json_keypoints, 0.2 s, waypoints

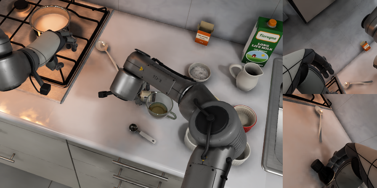R 744 -22 923, 6 -27 -96, 97 23 0, 39, tips 14 23 134, 25 78 135, 6 78 135, -11 78 131. L 654 186 1143, 47 -4 -88, -87 17 -47, 42, tips 14 -22 134, 26 -80 135, 7 -80 135, -10 -43 71. Camera 120 -169 1867, 55 13 -82, 31 -95 6
{"right": {"points": [736.8, 10.5, 1038.1, 715.6, -28.8, 922.8, 773.2, -15.0, 922.8], "thumb": [14.0, 22.5, 134.1], "index": [24.6, 78.1, 135.4], "middle": [6.4, 77.8, 135.2], "ring": [-11.2, 78.4, 131.0]}, "left": {"points": [597.3, 190.6, 1249.2, 626.7, 191.2, 1128.8, 680.4, 181.0, 1157.8], "thumb": [13.9, -21.9, 133.7], "index": [25.8, -79.9, 135.0], "middle": [6.6, -80.1, 135.0], "ring": [-10.4, -43.1, 71.3]}}

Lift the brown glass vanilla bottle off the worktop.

{"right": {"points": [736.8, 10.5, 1038.2, 719.4, -27.9, 922.9, 769.3, -16.0, 922.9], "thumb": [15.0, 26.5, 134.1], "index": [24.6, 73.1, 135.4], "middle": [6.4, 72.8, 135.2], "ring": [-11.2, 74.4, 131.0]}, "left": {"points": [597.3, 190.5, 1249.2, 626.6, 191.2, 1128.8, 680.5, 180.9, 1157.8], "thumb": [14.1, -21.8, 133.7], "index": [25.8, -80.0, 134.9], "middle": [6.6, -80.2, 135.0], "ring": [-10.4, -43.1, 71.2]}}
